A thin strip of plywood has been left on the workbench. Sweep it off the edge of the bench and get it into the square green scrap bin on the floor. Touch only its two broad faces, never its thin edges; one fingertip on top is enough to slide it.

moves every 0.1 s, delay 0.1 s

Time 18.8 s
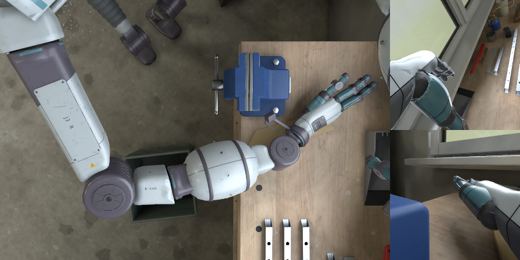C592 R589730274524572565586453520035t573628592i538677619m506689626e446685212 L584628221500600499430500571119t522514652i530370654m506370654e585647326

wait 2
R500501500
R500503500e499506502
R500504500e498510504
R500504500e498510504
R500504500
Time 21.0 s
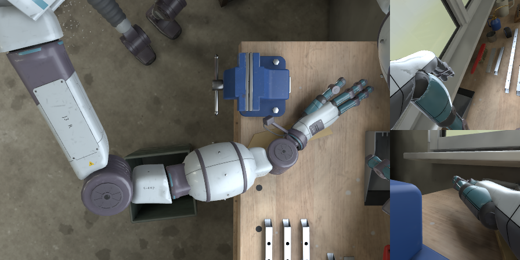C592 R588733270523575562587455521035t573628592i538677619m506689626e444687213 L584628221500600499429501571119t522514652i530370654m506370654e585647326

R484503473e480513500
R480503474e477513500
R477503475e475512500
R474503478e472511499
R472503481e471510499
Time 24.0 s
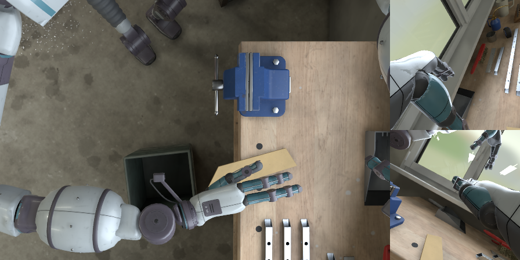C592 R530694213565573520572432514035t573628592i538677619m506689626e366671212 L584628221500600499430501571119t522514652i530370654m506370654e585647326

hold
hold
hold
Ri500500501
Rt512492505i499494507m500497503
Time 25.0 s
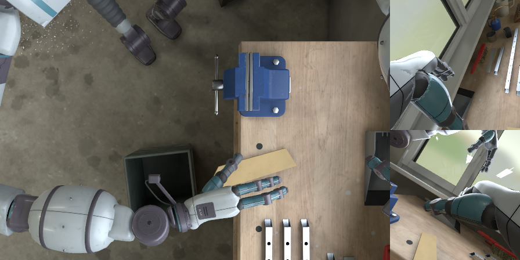C592 R528692211566573517571431514081t584544645i531642648m506650650e363670213 L584628221500600499430501571119t522514652i530370654m506370654e585647326

Rt458462501i499491504m500486503
Rt482484496i499492503
R499501500t490498499i500488504m500496501
R493502499501501497500t493504500i500488502m500494500e491500504
R486504499501502494500t497510501i500488501m500491500
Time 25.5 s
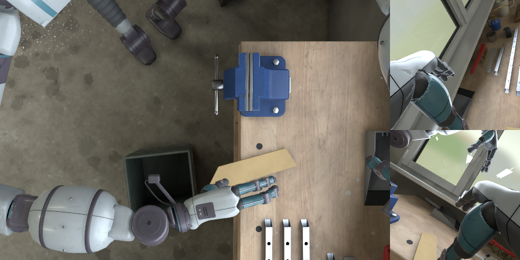C592 R528693211567572517571431514119t523489653i530627654m506630655e363670213 L584628221500600499430500571119t522514652i530370654m506370654e585647326

R481506498501502492500t499511500i500489500m500490499
R482506498501501492500t500511500i500490500m500489500
R483506498501501493500t500510500i500490500m499489500
R484506499501501493500t500510500i500489500m499489500
R485506499501501492500t500511500i500489500m500489500
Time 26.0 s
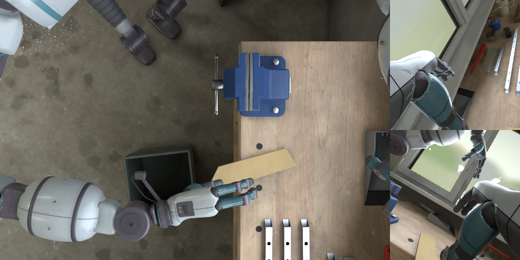C592 R519695210576563516562422511085t522506653i530609655m506614655e354678220 L584628221500600499430500571119t522514652i530370654m506370654e585647326

R484506499501502492500t500510500i500489500m500489500
R483507498501502492500t500510500i500489500m500489500e488534524
R483508498501502492500t500509500i500490500m500488500e490540528
R483510497501501492500t500509500i500495500m500488500e492541530
R482510497501501491500t500499500m500499500
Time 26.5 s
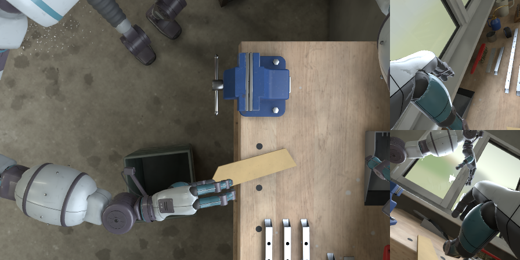C592 R511698209585551514550414508054t522520653i530592655m506597654e347693231 L584628221500600499429500571119t522514652i530370654m506370654e585647326

R477516496502502488500t500509498i500491498m500497499
R471523495503503484500t499500500i500499500m500498500e501565557
R468528493503504482500t500504500e511572566
R469532493502504481500t501509499i500496500m500496500e520568565
R473533494502503481500t500499500i500501500m500499500e529559559
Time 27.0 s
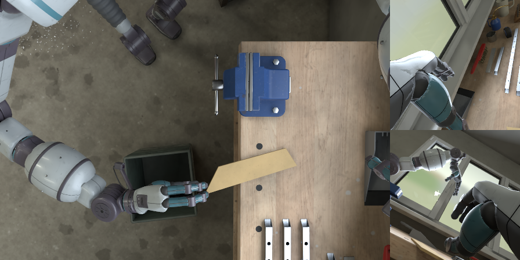C592 R494709205597523510523403503043t522527653i530589654m506591654e348727263 L584628221500600499430501571119t522514652i530370654m506370654e585647326

R479533495502503482500t500499500e538553554
R493528498502503486500e544545544
R508523503502502490500e546536533
R517514505501500494500e541526521
R519507505e533518514
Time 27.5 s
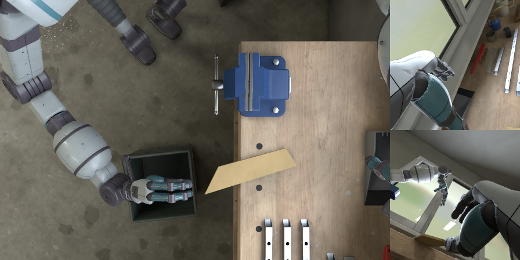C592 R491721205600501506501400499044t521526653i530590654m506590654e365747282 L584628221500600499430501571119t522514652i530370654m506370654e585647326

R513503504e520510508
R506500502e508503503
hold
hold
R511501503t500501500m500499500e513506504
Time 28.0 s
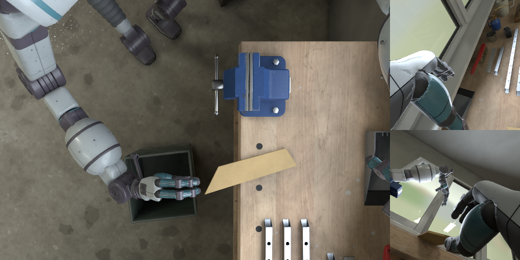C592 R495722206600500507500400499044t521526653i530590654m506590654e374751286 L584628221500600499429501571119t522514652i530370654m506370654e585647326

R523501506t500504500i500496500m500496500e527512510
R530501509m500495500e538515515
R530500509t500504500i500496500e542514517
R529500508t500504500i500496500m500495500e540511515
R528499507i500496500m500495500
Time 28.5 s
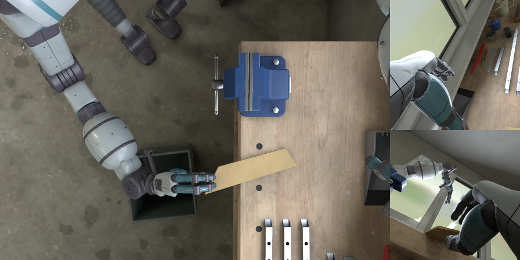C592 R508722210600500507500400499035t522530653i530586654m506585654e388757292 L584628221500600499430500571119t522514652i530370654m506370654e585647326

R524500507t500503500i500496500
R519500505t500503500i500496500m500495500
R510501503t500504500i500496500m500495500
R504500501i500496500
Rt500504500i500496500m500495500
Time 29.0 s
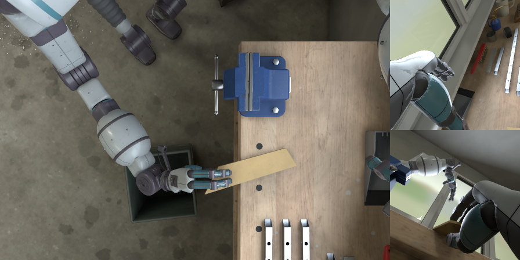C592 R517722212600500507500400499022t522535653i530579654m506577654e399759294 L584628221500600499429500571119t522514652i530370654m506370654e585647326

Rt499504500i500496500m500495500
Rt499504500i500496500m500495500
Rt500504500i500495500m500495500
Rt500504500i500495500m500495500
Rt500504500i500495500m500495500
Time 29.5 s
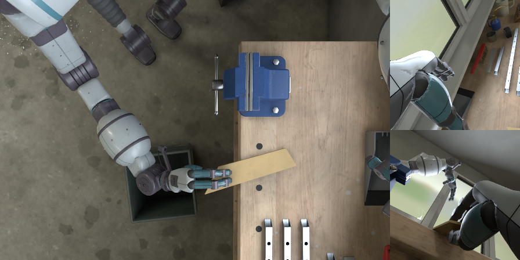C592 R517722212600500507500400499010t521541653i530572655m506570654e399759294 L584628221500600499429500571119t522514652i530370654m506370654e585647326

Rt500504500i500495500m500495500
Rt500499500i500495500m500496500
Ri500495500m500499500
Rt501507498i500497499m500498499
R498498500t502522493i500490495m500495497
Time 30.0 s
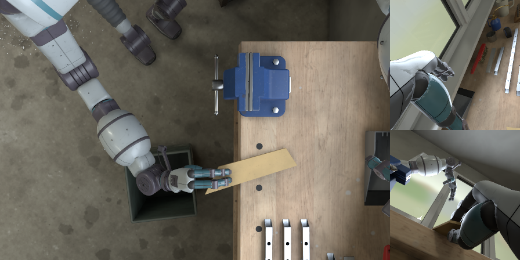C592 R517722212600500507500400499004t521541653i530566655m506566655e399759294 L584628221500600499429501571119t522514652i530370654m506370654e585647326

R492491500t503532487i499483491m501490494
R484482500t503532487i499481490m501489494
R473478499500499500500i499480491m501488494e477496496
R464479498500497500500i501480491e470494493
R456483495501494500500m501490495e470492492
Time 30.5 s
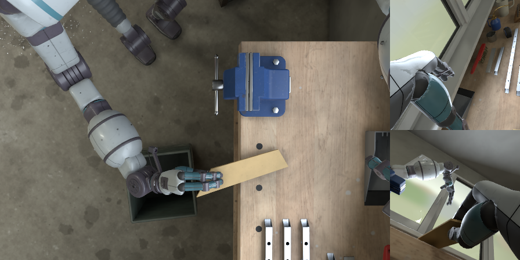C592 R507714212600501509501400499000t523546653i525566654m506564654e389757292 L584628221500600499429500571119t522514652i530370654m506370654e585647326

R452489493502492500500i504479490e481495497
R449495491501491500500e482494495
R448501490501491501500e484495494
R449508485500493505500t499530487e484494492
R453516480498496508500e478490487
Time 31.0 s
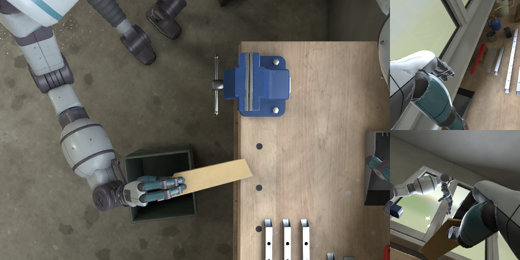C592 R480712207597504522505400498000t524546653i527566654m507564654e379754290 L584628221500600499430500571119t522514652i530370654m506370654e585647326

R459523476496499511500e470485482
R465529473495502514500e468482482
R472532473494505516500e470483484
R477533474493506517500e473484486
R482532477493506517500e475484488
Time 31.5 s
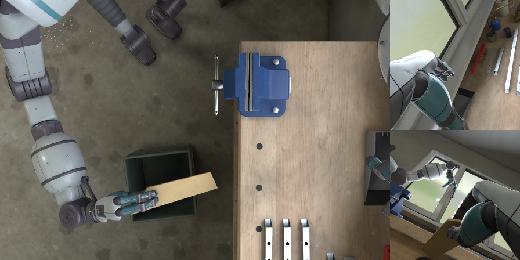C592 R462728194594530516530405506000t524546653i527566654m507564654e363746281 L584628221500600499429500571119t522514652i530370654m506370654e585647326

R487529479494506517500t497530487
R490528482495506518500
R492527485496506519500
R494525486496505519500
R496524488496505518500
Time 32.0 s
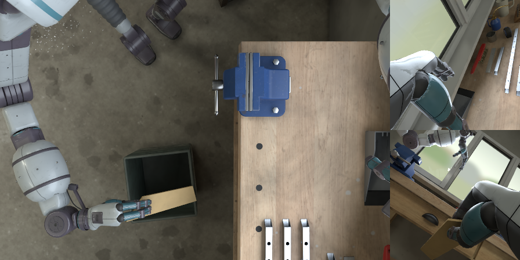C592 R457743184582557505557418509000t524546653i527566654m507564654e354739277 L584628221500600499430501571119t522514652i530370654m506370654e585647326

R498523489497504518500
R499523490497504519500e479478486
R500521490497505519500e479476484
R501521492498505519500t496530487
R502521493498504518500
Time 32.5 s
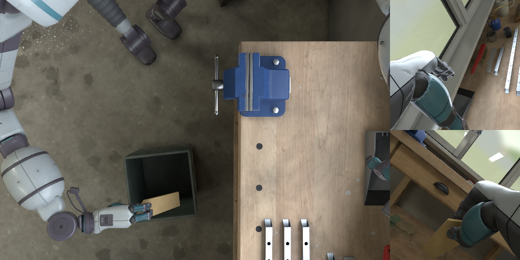C592 R455757178558581495581442507000t524546653i527566654m507564654e345729270 L584628221500600499429501571119t522514652i530370654m506370654e585647326

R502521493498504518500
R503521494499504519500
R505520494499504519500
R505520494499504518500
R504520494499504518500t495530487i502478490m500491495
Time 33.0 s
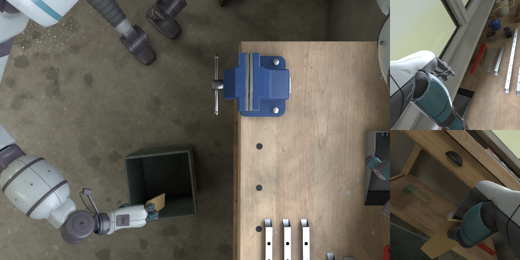C592 R456769174526596491596474502000t523546653i527566654m507564654e340717258 L584628221500600499429501571119t522514652i530370654m506370654e585647326

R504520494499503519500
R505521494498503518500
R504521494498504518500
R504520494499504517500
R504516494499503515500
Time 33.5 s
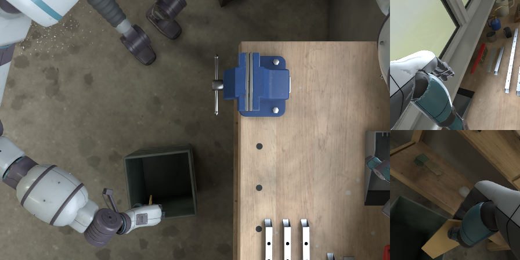C592 R456781171492599488600507495000t522546653i526566654m506564654e346710245 L584628221500600499430501571119t522514652i530370654m506370654e585647326

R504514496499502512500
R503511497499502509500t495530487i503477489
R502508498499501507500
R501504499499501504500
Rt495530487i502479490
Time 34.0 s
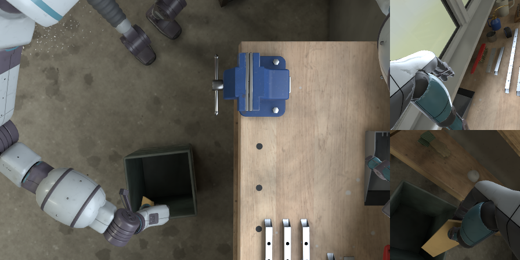C592 R457787169474596488596525492000t522546653i527566654m506565654e355713240 L584628221500600499429501571119t522514652i530370654m506370654e585647326

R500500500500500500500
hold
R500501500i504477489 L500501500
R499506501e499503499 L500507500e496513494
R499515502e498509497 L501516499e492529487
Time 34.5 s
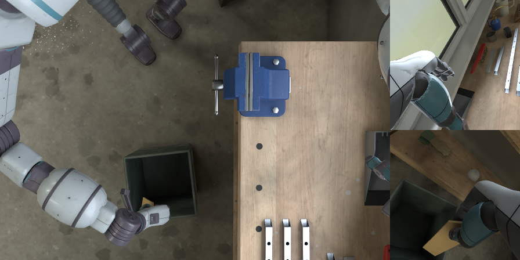C592 R457788169473596488596526491000t519546653i527565653m506566654e356713239 L584629221500600499429501571119t522514652i530370654m506370654e585649326

R499523502501500501500i502480490e498515497 L500526498501500501500e491540484
R500527500e500519497 L500528498e491542485
R500525498500500500500i501482491m501488494e500519498 L500526500e492539487
R500522500e499518498 L499522501e495531491
R500518500e498516498 L499518501500500499500e501522496
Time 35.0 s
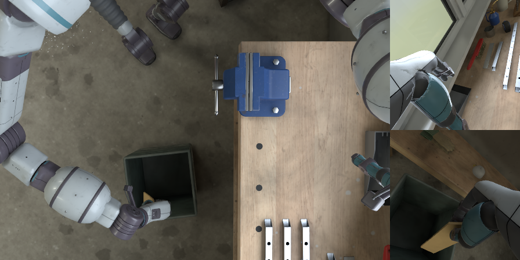C592 R457800169473596489596527491000t517545652i528564653m506567655e356721238 L584642220499600500430499571119t522514652i530370654m506370654e581667320

R501516499e498515497 L499515501e504516499
R502510498499500499500t502530487i501483492e497512496 L499510501e504511499
Re498505497 L500502500
Ri499485493m501486493
Rt503530487i496491496 L499498501
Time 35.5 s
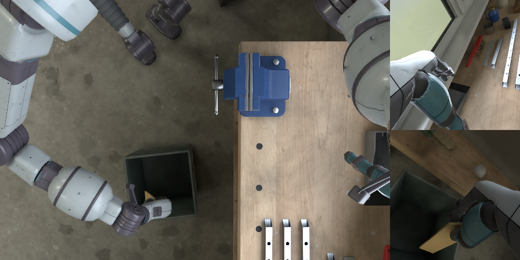C592 R457805169474596488596525491000t516546652i533563653m506568655e355727237 L584646221500600500429500571119t522514652i530370654m506370654e582674318

hold
Rt507530488i499486494
R500505501501500500500
R500515503502500500500
R500528505503501500500t508530487m501485492
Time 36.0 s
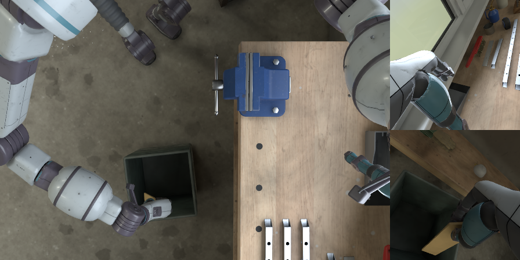C592 R457807169474596489596525491000t515546652i530564653m506568655e355728237 L584647221500600500429500571119t522514652i530370654m506370654e582674318

R500541507505501500500
R500550508506501500500
R500553508505501500500t509530487
R500554507504501500500
R500553505503501500500t510530487
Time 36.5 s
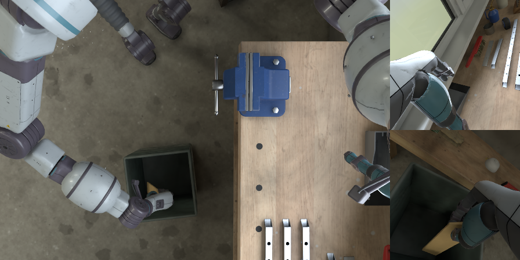C592 R457831173473596498596526492000t515546652i530564653m505568655e362737241 L584647221500600500429500571119t522514652i530370654m506370654e582674318

R500553504502501500500
R500554503501501500500t511530487
R500553502
R500552501
R499549500t512530487
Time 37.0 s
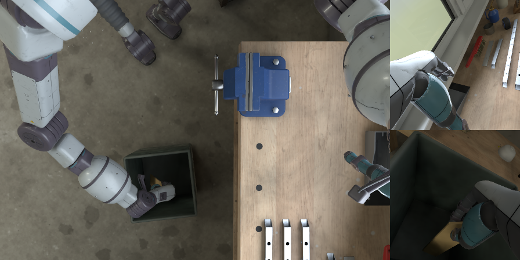C592 R457860175474596503596526491000t516546652i531564653m505568655e376749245 L584647221500600500429500571119t522514652i530370654m506370654e582674318

R500545500
R500540500
R500535500
R500530499t513531487
R500524500
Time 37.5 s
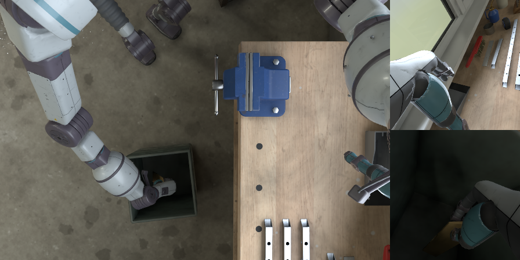C592 R457882175474596503596526491000t517546652i531565654m505567655e394756248 L584647221500600500429500571119t522514652i530370654m506370654e582674318

R500516499
R500508499
R500502500
hold
hold
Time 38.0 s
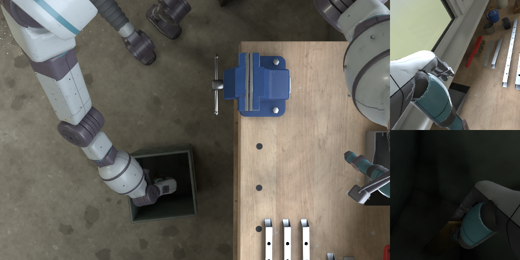C592 R457888175474596502596526491000t519546652i531565654m506567654e403757247 L584647221500600500429500571119t522514652i530370654m506370654e582674318

hold
R500500500t510527489i498486493m501488494
Rt504512497i499494498m500495498
Rt499500500i501500500m500501500
Rt499499500i501500500
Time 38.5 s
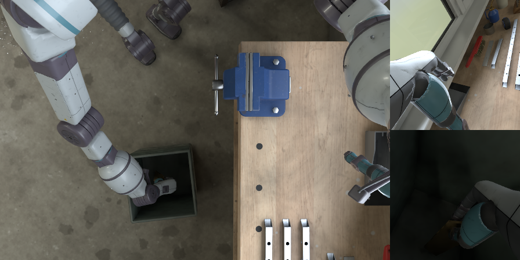C592 R457888175474596502596526491001t520545653i530567654m505566654e403757248 L584647221500600500429500571119t522514652i530370654m506370654e582674318

Rm500502500
Rt499500499i500501499
Rt500499499i500502499m500502499
Rt500495500i500508500m500507500
Rt501491500i500513500m501512499
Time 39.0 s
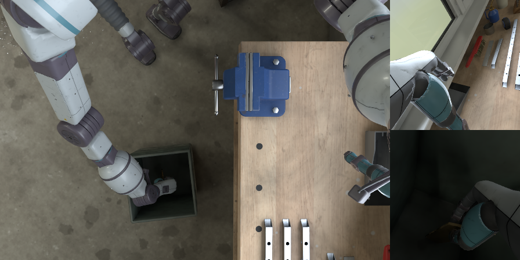C592 R457888175474596502596526491006t519542652i531569653m505569654e403757248 L584647221500600500429500571119t522514652i530370654m506370654e582674318

Rt502491501i500512501m500511500
Rt502495500
Rt501499501i499502501
R500499500i499501500m500501500
R500491500t500497500i499504500m500504500
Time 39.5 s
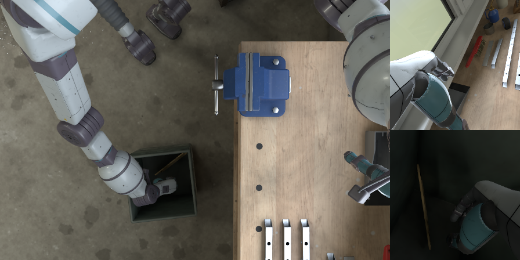C592 R457888175474596502596526491027t521534653i530581655m505581654e403757248 L584647221500600500429500571119t522514652i530370654m506370654e582674318

R500480499t500493500i500507500m500508500
R500470499t500490500i500510500m500510500
R500464500t500488500i500511500m500511500
R500460501t500488500i500512500m500511500
R499458500t500488500i500512500m500512500
